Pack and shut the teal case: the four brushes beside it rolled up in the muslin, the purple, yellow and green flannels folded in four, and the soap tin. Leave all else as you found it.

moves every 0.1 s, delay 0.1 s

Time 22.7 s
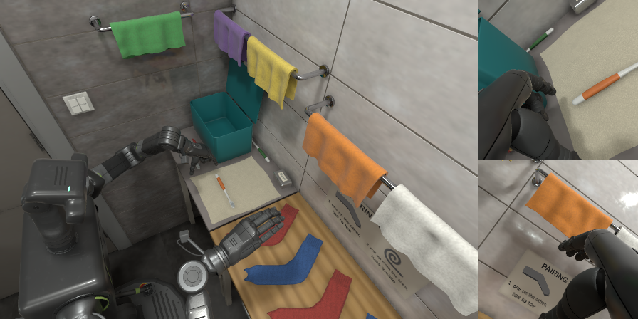C547 R515666342567557548547418532096t515488623i521606624m504606625r487607622l472604602e485684237 L463712437501600500410500455070t516511624i515395624m506457574r490460566l478461560e383710453

hold
L497499502t500499500i500501500
L495499505t500496501i500503501
L492499508
L490499510t500495501i500502500
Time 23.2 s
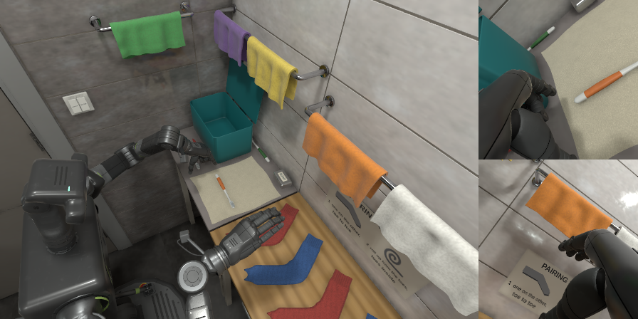C547 R515666342567557548547418532096t515488623i521606624m504606625r487607622l472604602e485684237 L461712439501600500410500455066t515509624i515399625m506457574r490460566l478461560e380710453

L489498512t500493502i500503501m500500499
L489499512t500496501i499500500m499500500
L490499512t500497500i500500499m500500501
L490499512t500498499m500500501
L490499512500500501500t500498499i500502499
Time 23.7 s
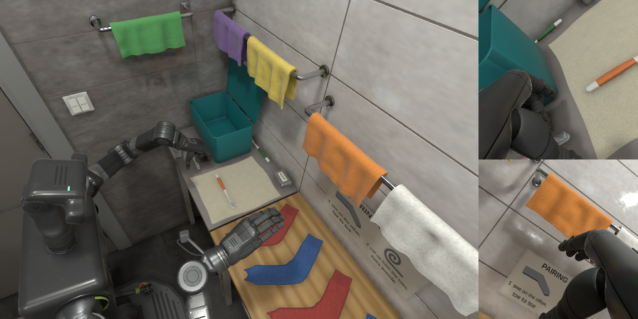C547 R515666342567557548547418532096t515488623i521606624m504606625r487607622l472604602e485684237 L457712446501600500410501455058t515503625i515403626m506457575r490460566l478461560e373709455

L489498511t500496500i500504500
L489498511t500496500i500505500
L489499512t500496501i500504501m500500499
L490499512t500492501i500507501m500500497r500500498l501499498
L490499512t500496500i500504500m500500499r500500501l501500500
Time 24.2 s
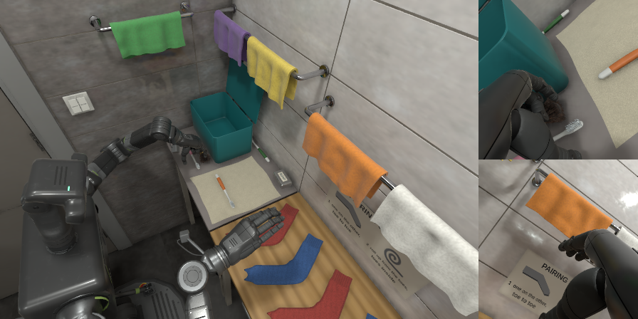C547 R515666342567557548547418532096t515488623i521606624m504606625r487607622l472604602e485684237 L451712452500600500410500456048t515496625i515410626m506457573r490460565l479461559e366707456

L490499511t500499499i500501499m500500501r500500501
L490499511t500500499i500500499
L490498511t500497500i500503500
L489498511t500495500i500505500
L490499512i500505500
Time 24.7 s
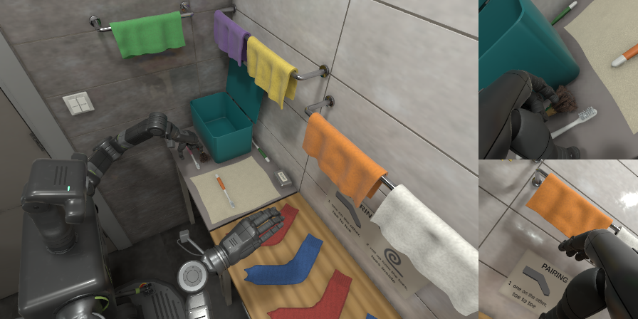C547 R515666342567557548547418532096t515488623i521606624m504606625r487607622l472604602e485684237 L447712458500600500410500456041t515492625i515415626m506457574r490460566l479461560e359704456

L490500512t500496500i500504500
L492501513t500496500i500505500
L493502514i500505500
L495503516t500497500i500505500
L496504516t500494500i500505500
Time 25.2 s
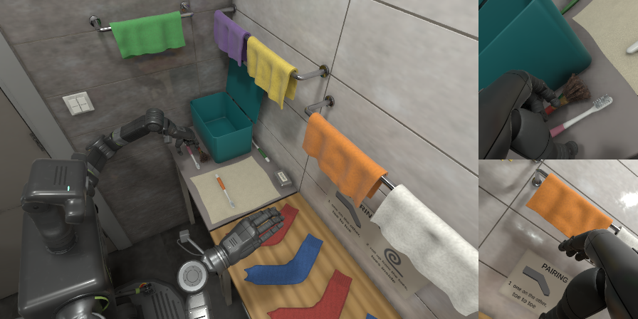C547 R515666343567557548547418532096t515488623i521606624m504606625r487607622l472604602e485684237 L443713465500600500410500456032t515487624i515422625m506457574r490460566l479461560e353702456

L496505516t500496500i500505500
L495504516t500494500i500505500
L495504516i500505500
L496504515t500496500i500505500
L497503513t500496500i500504500
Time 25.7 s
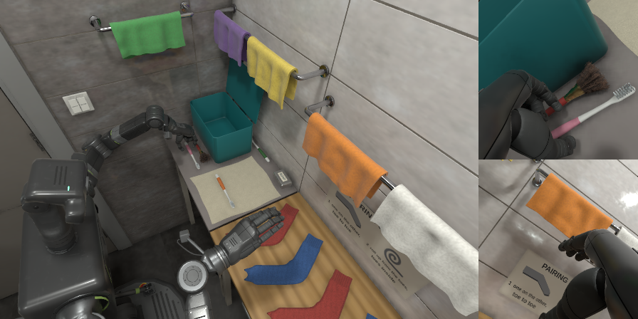C547 R515665343567557548547418532096t515488623i521606624m504606625r487607622l472604602e485684237 L441716474500600500410500456021t515479624i515429626m506457574r490460566l479461560e350702456

L498502509t500496500
L498501505t500498500i500503500
L499499501t500494499i500507499m500500498r500500498l500500498
Lt500499500i500502500m500499500r499500500l499500500
Lt500499500i500498500m500500501
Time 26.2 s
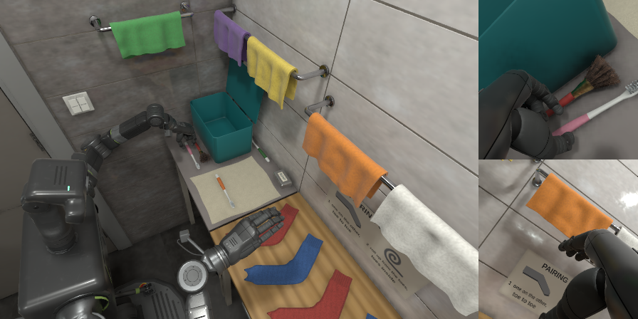C547 R515665343567557548547418532096t515488623i521606624m504606625r487607622l472604602e485684237 L441717477500600500410500456013t515474624i516436625m506456573r490460565l479461559e349702456

Li499496500m500500501r500500501l500500501
hold
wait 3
L500498498
hold
hold
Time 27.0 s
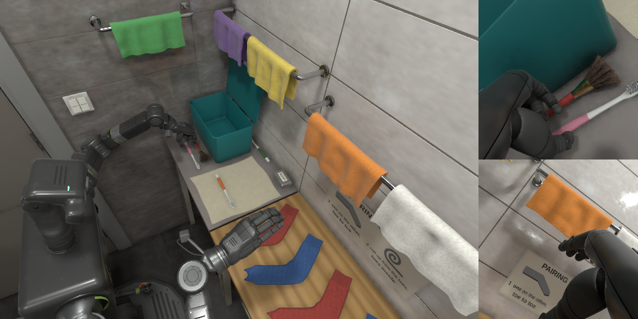C547 R515665343567557548547418532096t515488623i521606624m504606625r487607622l472604602e485684237 L441717477500600500410500456015t515474624i515432625m506456574r490460566l478461560e349702456

hold
L499503498
L500508499t500499500
L500512499t499500500i500501500
L500514499
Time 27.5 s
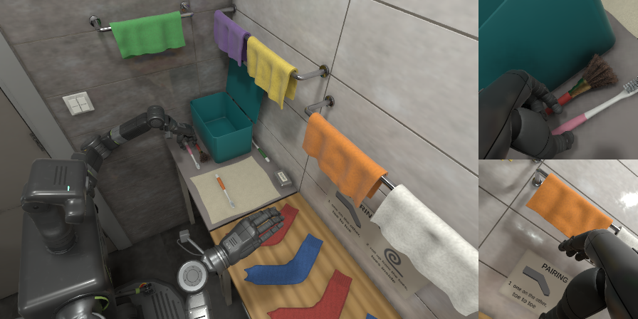C547 R515665343567557548547418532096t515488623i521606624m504606625r487607622l472604602e485684237 L441720476500600500410500456015t515474624i515432625m506456574r490460566l478461560e348703455

L500512499
L499510499
L499506499
L499504499
hold
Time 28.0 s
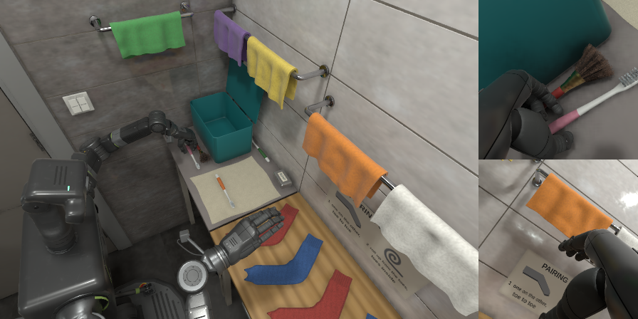C547 R515665343567557548547418532096t515488623i521606624m504606625r487607622l472604602e485684237 L441725476500600500410500456014t515474624i515433625m506456574r490460566l478461560e347704455

hold
Lt501500500i500499500
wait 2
Lt500495500i500504500
hold
L500499499t500495500
Lt500496500i500505500
Lt500496500
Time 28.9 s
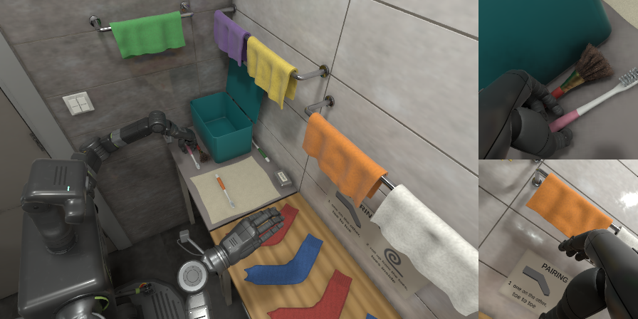C547 R515666343567557548547418532096t515488623i521606624m504606625r487607622l472604602e485684237 L441725476500600500410500456008t515469624i515436625m506456574r490460566l478461560e347704455

Lt500496500i500505500
Lt500496500i501506500
Lt500496500i501506500
L499499499t500498499i500503499
Lt501494498i501507497m500500498r500499498l500500499
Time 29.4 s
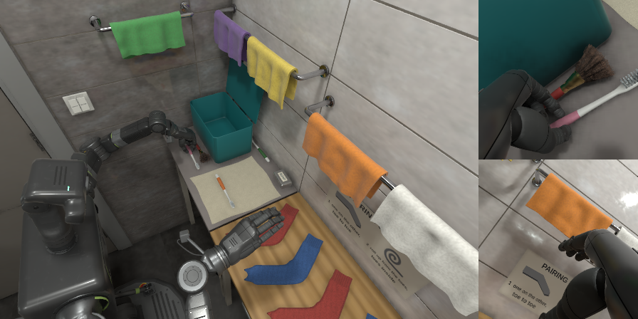C547 R515666342567557548547418532096t515488623i521606624m504606625r487607622l472604602e485684237 L441725476500600500410500455002t515465625i516440627m506456574r490460566l478461560e347704455

Lt501492497i502509496m500500497r500500497l501500497
Lm500500497r500500497
Lt500491498i501508498m500500497r500500497l501499497
Lm500500497r500500497l501499497
Lt501492498m500500497r500500497
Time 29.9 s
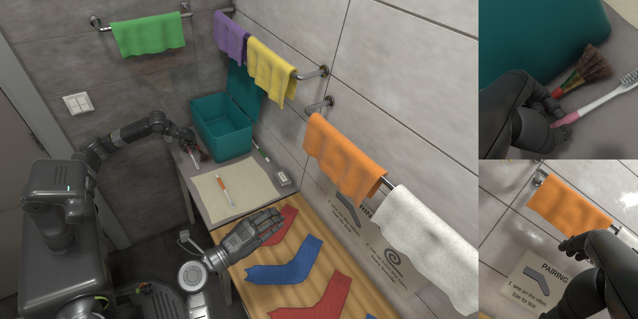C547 R515666343567557548547418532096t515488623i521606624m504606625r487607622l472604602e485684237 L441725476500600500410500456000t515464624i516441625m506456570r490460562l479460556e347704455

Lt501492497m500500497r500500497l500500498
hold
Lm500500497r500499497l500500498
hold
L499499499m500500497l500499498
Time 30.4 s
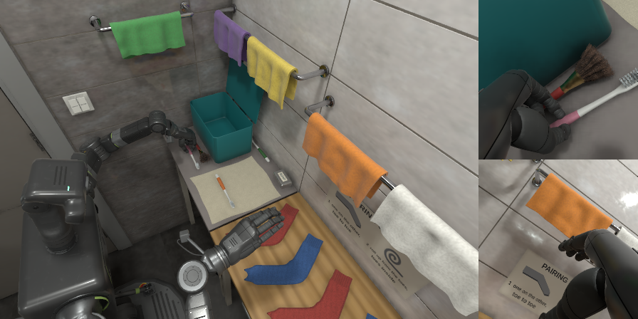C547 R515666343567557548547418532096t515488623i521606624m504606625r487607622l472604602e485684237 L441725476500600500410500456000t515464624i516441626m507456566r490459558l479460553e347704455

hold
Li501509497m500499498r499499499l500499499
L499497499
L499496499
L499493500r500498499l500499500
